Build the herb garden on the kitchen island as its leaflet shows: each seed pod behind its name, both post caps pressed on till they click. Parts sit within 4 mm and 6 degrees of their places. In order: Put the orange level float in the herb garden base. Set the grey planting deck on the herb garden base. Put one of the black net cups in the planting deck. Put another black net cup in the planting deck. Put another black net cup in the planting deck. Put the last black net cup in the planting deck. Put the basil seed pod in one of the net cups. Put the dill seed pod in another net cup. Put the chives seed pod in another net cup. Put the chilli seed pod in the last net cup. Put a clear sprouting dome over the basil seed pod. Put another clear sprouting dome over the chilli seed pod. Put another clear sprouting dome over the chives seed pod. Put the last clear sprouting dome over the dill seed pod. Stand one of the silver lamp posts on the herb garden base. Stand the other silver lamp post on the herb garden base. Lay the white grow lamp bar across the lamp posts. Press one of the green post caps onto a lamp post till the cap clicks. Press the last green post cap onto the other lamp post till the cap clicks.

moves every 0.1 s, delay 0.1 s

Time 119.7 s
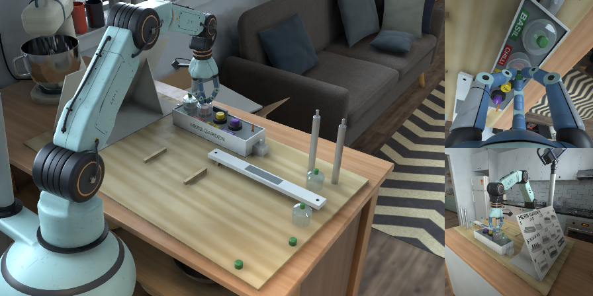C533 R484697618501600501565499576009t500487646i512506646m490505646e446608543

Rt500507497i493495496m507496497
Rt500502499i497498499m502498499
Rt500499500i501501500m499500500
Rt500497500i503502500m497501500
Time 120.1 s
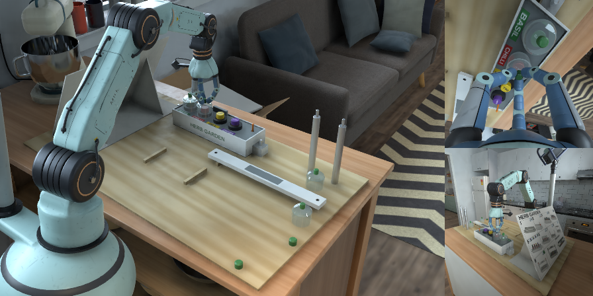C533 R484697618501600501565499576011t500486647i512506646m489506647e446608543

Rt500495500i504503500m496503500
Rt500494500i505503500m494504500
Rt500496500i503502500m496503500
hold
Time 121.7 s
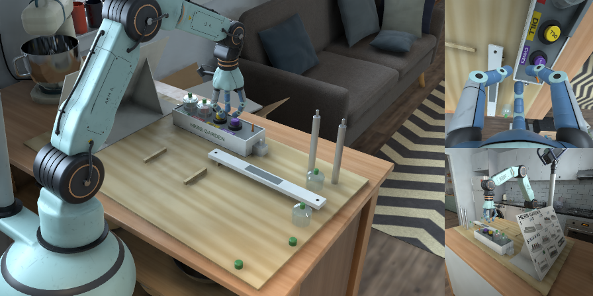C533 R507691581500600501585499553027t500479647i519510646m481511647e450594522

R528503453499511500500
R528504453499512500500
R528503454499512500500
R528503453499511499500
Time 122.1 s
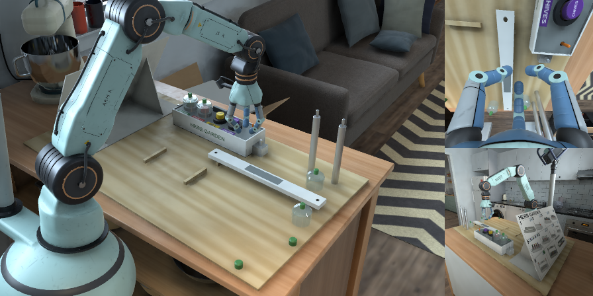C533 R521693557500600500594500535027t500479647i519510646m481511647e454592514

R528503453499511499500
R528503453500511500500
R528504455500511500500
R530505460499513500500
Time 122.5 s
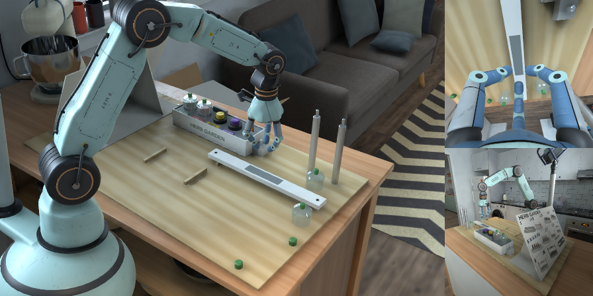C533 R532694539500600501598500521027t500479647i519510646m481511647e459593508

R533506468499513500500
R541510482499508500500
R547513496
R548515509
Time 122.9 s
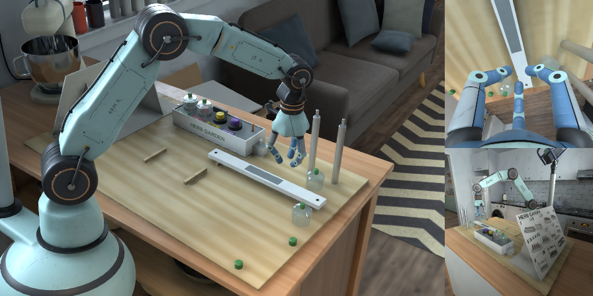C533 R549698531499600500600501508027t500479647i519510646m481511647e472602507

R545515519
R535515519
R523513514
R511508508
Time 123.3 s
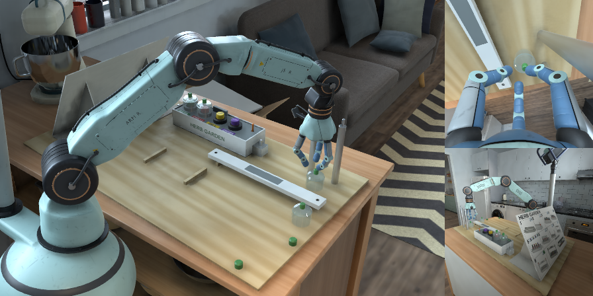C533 R564704537499600499600501508027t500479647i519510646m481511647e485617511

R504503503
hold
hold
hold
R499506500
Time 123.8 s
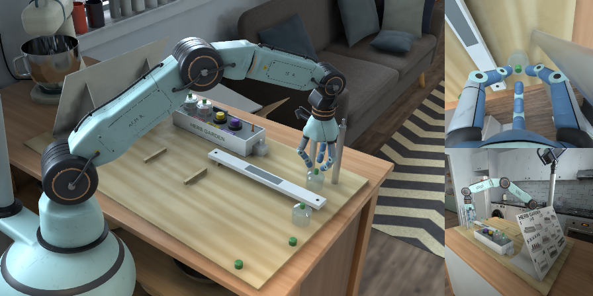C533 R565705538500600500600500508027t500479647i519510646m481511647e486618512

R499513500t500505500i496498500m504498500
R500514500
R500510500t500505500m504498500
R500505500t500505500i496498500m505497500
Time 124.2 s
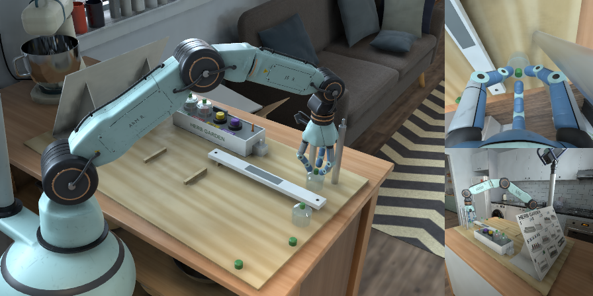C533 R565710538500600500600500508020t500483647i516509646m484509647e487620512

Rt500505500i496498500
Rt500505500i496498500m505497500
Rt500505500i496498500m505497500
Rt500502499i499499499m502499499
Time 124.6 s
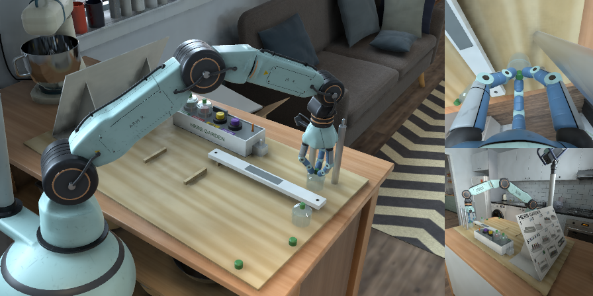C533 R565710538500600500600500508012t500487647i512507647m488507647e487620512

Rt500505497i495497497m506497496
Rt500508495i490494494m510494493
Rt500509495i489493493m512493493
R500498500m511493494
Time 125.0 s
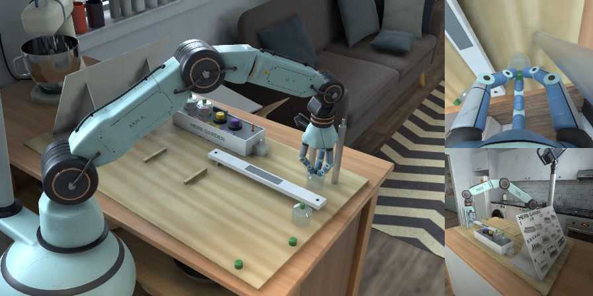C533 R565711538500600500600500508009t500489646i512507646m489507646e487620512

R500487500i490494494
R500474499
R499460499i490494495m511494494
R499451500
